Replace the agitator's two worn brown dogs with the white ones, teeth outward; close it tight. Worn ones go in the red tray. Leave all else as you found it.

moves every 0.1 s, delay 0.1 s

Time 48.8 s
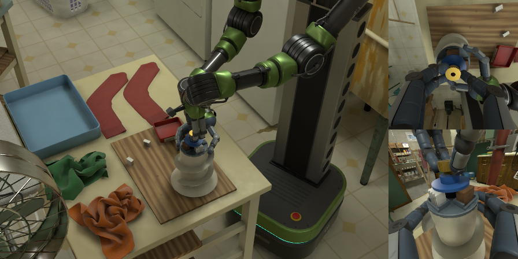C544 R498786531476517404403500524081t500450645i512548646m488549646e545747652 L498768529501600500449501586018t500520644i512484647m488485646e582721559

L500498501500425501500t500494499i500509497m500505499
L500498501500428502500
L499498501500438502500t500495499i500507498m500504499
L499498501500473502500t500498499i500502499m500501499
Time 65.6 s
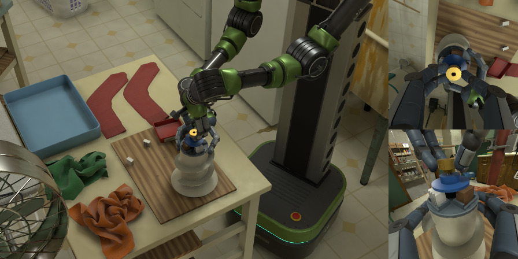C544 R498786531476517404403500524081t500451645i512548646m488549646e545747652 L498768529501600499456501590019t500521644i512484646m488485646e578717557

L500498502501488500500t500494498i500507498m500505498
L500498501500455500500t500494498i500508497m500506498
L501498501500436500500t500493498i500509497m500507498
L501499501500427501500t500491497i500510497m500508497
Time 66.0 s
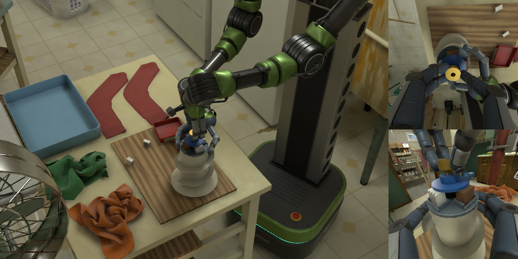C544 R498786531476517404403500524081t500451645i512548646m488549646e545747652 L498768529501600500456501590018t500520644i512485646m488485646e579718557

L500498501500425501500
L500498501500428502500t500490497
L500498501499437502500t500492497i500507497m500506498
L500498501499472502500t500497499i500502499m500502499
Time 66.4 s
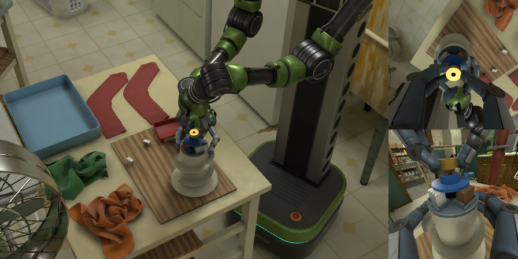C544 R498786531476517404403500524081t500451645i512548646m488549646e545747652 L498768529502600500406502533017t500520644i512485646m488486646e588728564

L500498501500511501500t500501500i500499500m500499500
L500499500500545501500t500502500i500498500m500498500
L500499500500563501500t500503500i500497500m500496500
L501499500500572501500m500497500
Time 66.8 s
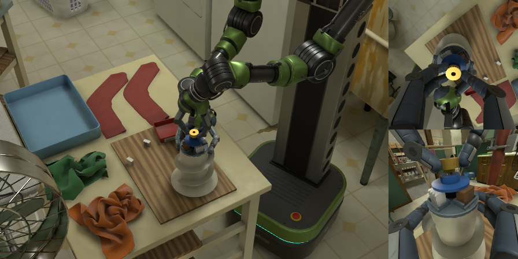C544 R498786531476517404403500524081t500451645i512549646m488549646e545747652 L498767529501600500403501524021t500522645i512483647m488484646e589729565

L500499500501575501500t500502501i500504500m500498501
L500498500501572501500t500497500i500504499m500503500
L500498501502562501500t500492498i500508498m500507499
L500498502502527501500t500488496i500509497m500510497
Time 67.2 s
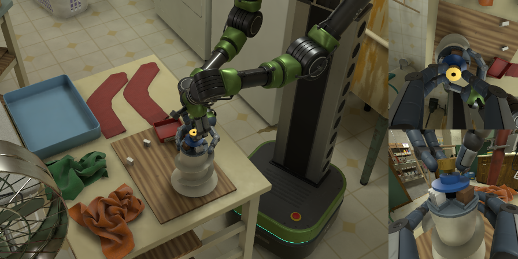C544 R498786531476517404403500524081t500451645i512549646m488549646e545747652 L498768529501600499448502586024t500524645i512484647m488482646e581720558

L500498502501489500500t500492497i500507497m500506498
L501498501500455500500t500494498
L501498501500436500500t500493498i500509497m500507497
L501498501500427501500t500491497m500509497
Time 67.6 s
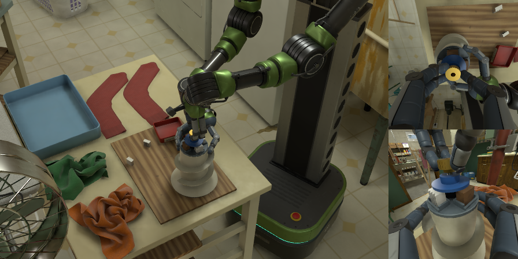C544 R498786531476517404403500524081t500451645i512549646m488549646e545747652 L498768529501600500456501590019t500521644i512485646m488484646e579718557

L500498501500424501500t500490497i500509497m500509497
L500498501500427502500
L500498501500437502500t500492498i500506498m500506498
L500498501500471502500t500497499i500502499m500502499
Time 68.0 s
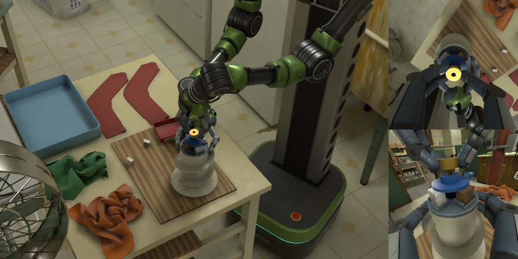C544 R498786531476517404403500524081t500451645i512549646m488549646e545747652 L498768529502600500406502533018t500521644i512486646m488485646e588728564

L500498501500510502500t500501500i500499500m500499500
L500498500500544501500t500502500i500498500m500498500
L500499500500563501500t500502500i500498500m500497500
L500499500500572501500m500498500
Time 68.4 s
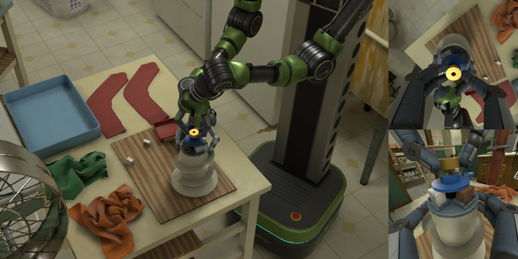C544 R498786531476517404403500524081t500451645i512549646m488549646e545747652 L498767529502600500405502533023t500523645i512483646m488483646e587727563

L500499500501574501500t500498501m500503501
L500498500501572501500t500492501m500503501
L500498501502562501500t500494500m500501500
L500498501501528501500t500498498i500503499m500502498
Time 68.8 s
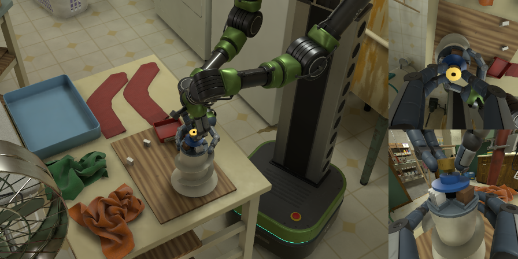C544 R498786531476517404403500524081t500451645i512549646m488549646e545747652 L498767529501600499456501590021t500521646i512482646m488484647e578717557

L501498501501489501500t500495497i500508498m500506497
L501499500500455500500t500494497i500510497m500507497
L501499500500436500500t500496499i500507498m500505499
L501498501500427500500t500494498i500507498m500505499
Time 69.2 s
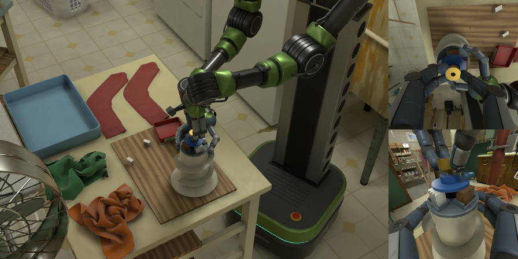C544 R498786531476517404403500524081t500451645i512549646m488549646e545747652 L498767529501600500456501590019t500520644i512483646m488485645e580719557

L500498501500425501500
L500498501500428502500t500492498i500507498
L500498500500438502500t500494498i500506498m500504499
L500499501500473502500t500498499i500502499m500501499
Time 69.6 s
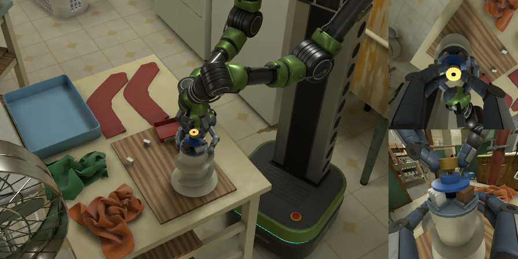C544 R498786531476517404403500524081t500451645i512549646m488549646e545747652 L498767529502600500403502523018t500521645i512484646m488486646e589730566

L501499501500512501500t500501500i500499500m500499500
L501499501500545501500t500502500i500498500m500498500
L501499500500563500500t500503500i500497500m500497500
L500499500500572500500
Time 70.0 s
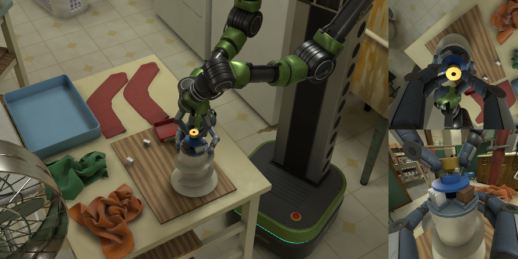C544 R498786531476517404403500524081t500451645i512549646m488549646e545747652 L498767529501600500405501532022t500523645i512482646m488484646e587728563

L500499500501575501500t500502501i500504501m500502501
L500498501502573501500t500498500i500503500m500502500
L500498501502566501500t500493498i500506498m500505498
L500498502502546501500t500487496i500509496m500509497
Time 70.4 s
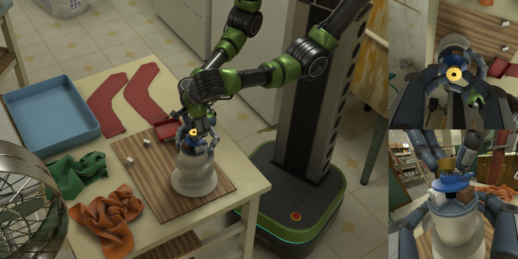C544 R498786531476517404403500524081t500451645i512549646m488549646e545747652 L498767529501600499457501590022t500524645i512483647m488484646e578717557

L501498502501523500500t500488496
L501497501500492500500t500490497i500508497m500509497
L501497501500466500500i500509497
L501497500500445500500t500493498i500508497m500508497
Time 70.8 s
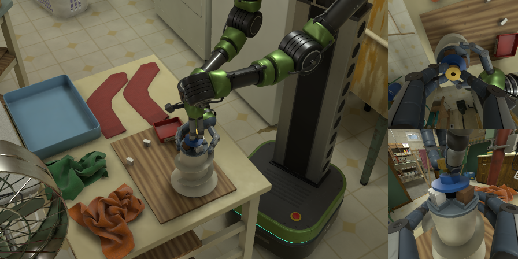C544 R498786531476517404403500524081t500451645i512549646m488549646e545747652 L498767529501600500481500598018t500520644i512484646m488485646e576714555

L501496501500432501500t500495499i500506498m500506498
L501496501500426501500
L500496501500425502500t500493498
L500497501500428502500t500493498i500505499m500504499
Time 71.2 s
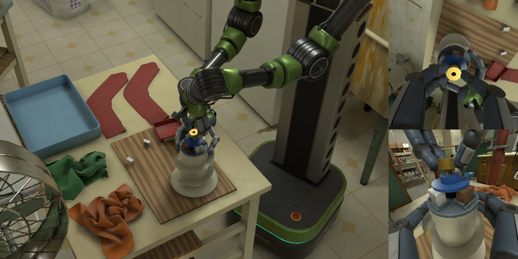C544 R498786531476517404403500524081t500451645i512549646m488549646e545747652 L498767529502600499419502558018t500521645i512485646m488486646e586727562

L500497500500435502500
L500497500500454502500
hold
Lt500492497i500506497m500507497
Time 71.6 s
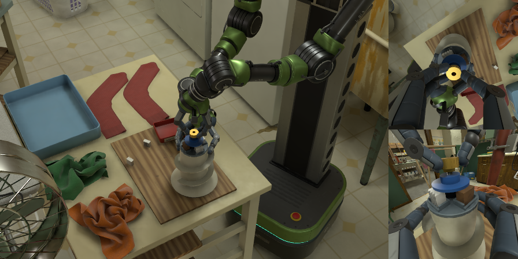C544 R498786531476517404403500524081t500451645i512549646m488549646e545747652 L498767529501600500400501501018t500521645i512485646m488486646e590731567

Lt500491497i500507497m500508497
Lt500490497i500508497m500509496
hold
L501499500
hold
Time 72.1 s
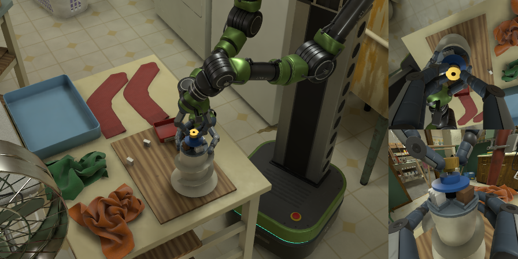C544 R498786531476517404403500524081t500451645i512549646m488549646e545747652 L498767529500600500400500492017t500520645i512485646m488486646e591731568

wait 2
L501499501500518500500t500492497i500506498m500508497
L501498501500538499500t500497499i500503499m500503499
L501499501500557499500t500501500i500499500m500499500
L501499501500568500500t500502500i500498500m500498500
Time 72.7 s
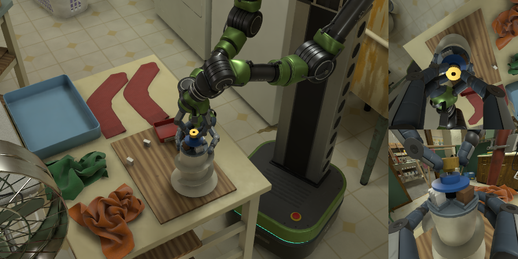C544 R498786531476517404403500524081t500451645i512549646m488549646e545747652 L498767529501600500401501514018t500521645i512485646m488486646e590730567

L501499501501574501500t500503500i500497500m500497500
L500499501501576501500t500499500i500501500m500501500
L500499501502573501500t500493499i500506499m500505499
L500499502502565501500t500488497i500510497m500509497
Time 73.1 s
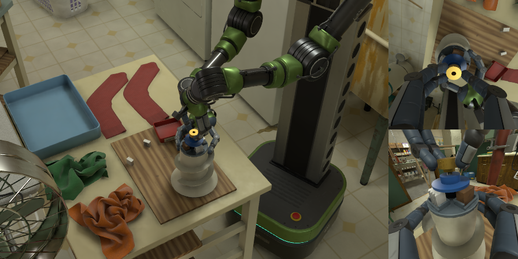C544 R498786531476517404403500524081t500451645i512549646m488549646e545747652 L498767529501600499440502580022t500522645i512482647m488484646e583723560

L500499502502546501500t500488496i500511496m500509497
L500499502501523500500t500494498i500507497m500505498
L500499502500492500500t500494498i500508497m500506498
L500498502500466500500t500493498i500509497m500507498
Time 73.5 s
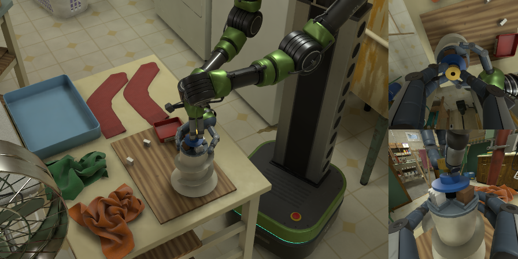C544 R498786531476517404403500524081t500451645i512549646m488549646e545747652 L498767529500600500483500599017t500519644i512483646m488486646e576714555

L501498501500445500500t500492497i500511496m500509497
L501497501500432501500t500491497
L501497501500425501500
L500497501500424501500
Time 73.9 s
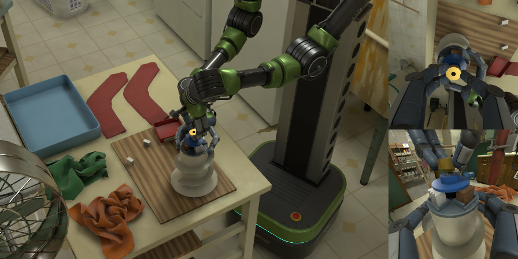C544 R498786531476517404403500524081t500451645i512549646m488549646e545747652 L498767529502600499434502575017t500520644i512484646m488487646e582721559

L500497501500427502500
L500497501499434502500
L500498501499453503500
L500498500499473502500
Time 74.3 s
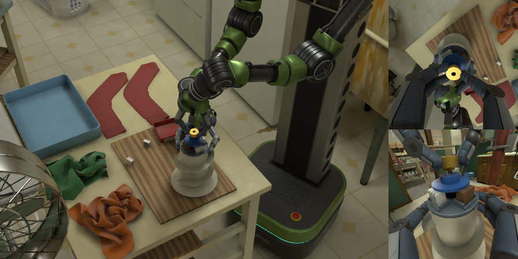C544 R498786531476517404403500524081t500451645i512549646m488549646e545747652 L498767529502600500400502503017t500520645i512484646m488487646e590730567

Lt500492497i500507498m500506498
L500499500t500494498i500506498m500504498
hold
hold
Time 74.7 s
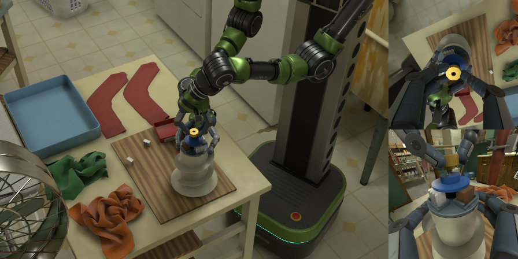C544 R498786531476517404403500524081t500451645i512549646m488549646e545747652 L498766529501600500400501493017t500520645i512484646m488487646e590731568

R501499500500500500500
hold
hold
hold
hold
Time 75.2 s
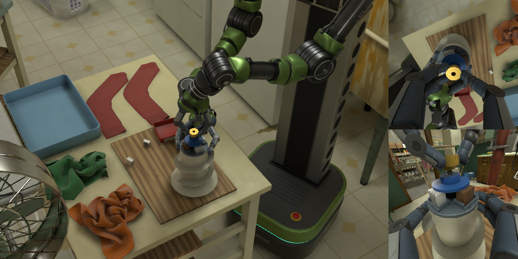C544 R498786531476516404403500524081t500451645i512549646m488549646e545747652 L498766529501600500400501493018t500520645i512484646m488486646e590731568

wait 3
Rt500530497i500477498m500476498
R501501501t500514500i500489500m500488500 L501494500
R502503501t500499500i500500501m500500501 L503488500
R502503501501500500500t500499500i500502500m500502500 L511484495496506500500
Rt500498500i500503500m500503500 L522484490492513500500
